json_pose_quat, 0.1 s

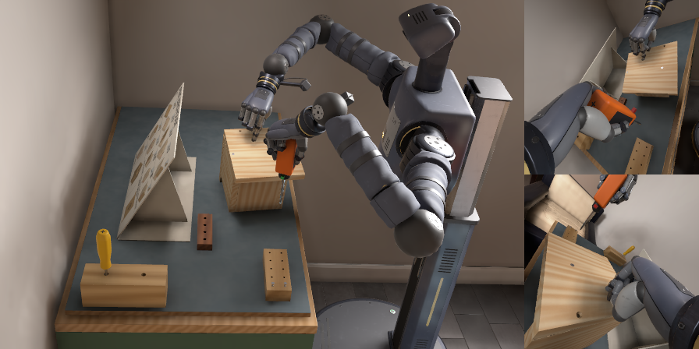R 490 -11 212, 18 29 -94, 21 92 32, 0, tips 21 44 80, 17 51 125, 7 43 74, -10 40 66, -22 39 59. L 410 252 315, 2 -11 -99, -80 60 -8, 34, tips 29 -21 124, 21 -73 126, 5 -67 124, -10 -43 56, -22 -42 51. Base. Camera 465 1508 1093, 0 -83 -55, -100 -5 8
{"right": {"position": [0.490, -0.011, 0.212], "rotation": [0.074, 0.120, 0.977, 0.157], "gripper": 0.000, "thumb": [0.021, 0.044, 0.080], "index": [0.017, 0.051, 0.125], "middle": [0.007, 0.043, 0.074], "ring": [-0.010, 0.040, 0.066], "little": [-0.022, 0.039, 0.059]}, "left": {"position": [0.410, 0.252, 0.315], "rotation": [0.016, 0.447, -0.893, 0.051], "gripper": 0.034, "thumb": [0.029, -0.021, 0.124], "index": [0.021, -0.073, 0.126], "middle": [0.005, -0.067, 0.124], "ring": [-0.010, -0.043, 0.056], "little": [-0.022, -0.042, 0.051]}, "base": [0.000, 0.000, 0.000]}

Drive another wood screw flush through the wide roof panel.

{"right": {"position": [0.491, -0.013, 0.201], "rotation": [0.070, 0.121, 0.979, 0.150], "thumb": [0.021, 0.045, 0.080], "index": [0.017, 0.052, 0.125]}, "left": {"position": [0.414, 0.301, 0.297], "rotation": [0.015, 0.447, -0.894, 0.037], "gripper": 0.018, "thumb": [0.028, -0.055, 0.112], "index": [0.021, -0.054, 0.121], "middle": [0.005, -0.054, 0.119], "ring": [-0.011, -0.042, 0.056]}}
